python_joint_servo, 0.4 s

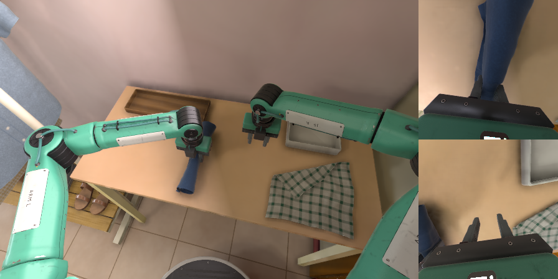R joints 112 37 -116 100 -75 75 -111, 599 -189 84, 2 0 -100, -20 -98 0, 41. L joints 89 22 -92 99 89 -88 65, 554 25 37, -1 0 -100, -22 -98 0, 24. Torso joints 488. Base. Camera 173 -84 751, 54 8 -84, 6 -100 -6
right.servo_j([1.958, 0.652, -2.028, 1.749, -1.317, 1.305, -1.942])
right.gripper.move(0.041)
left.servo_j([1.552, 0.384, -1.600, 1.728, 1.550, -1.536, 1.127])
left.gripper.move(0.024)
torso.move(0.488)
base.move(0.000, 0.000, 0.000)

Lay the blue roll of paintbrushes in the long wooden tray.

right.servo_j([1.956, 0.652, -2.029, 1.750, -1.318, 1.304, -1.941])
left.servo_j([1.624, 0.396, -1.536, 1.666, 1.628, -1.621, 1.220])
left.gripper.move(0.014)
